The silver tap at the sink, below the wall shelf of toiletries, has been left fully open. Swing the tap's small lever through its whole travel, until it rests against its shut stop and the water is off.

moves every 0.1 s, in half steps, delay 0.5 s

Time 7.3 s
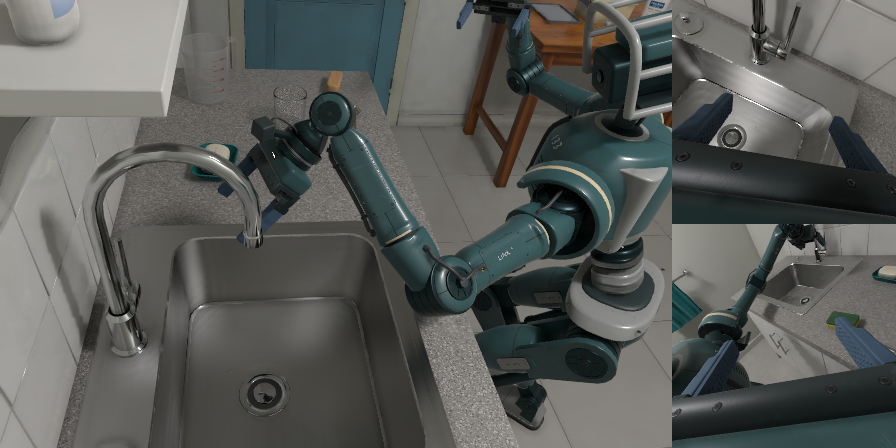C541 R590601535455530416415514550110e646651593 L472633407434570472462501592110e552643384

done
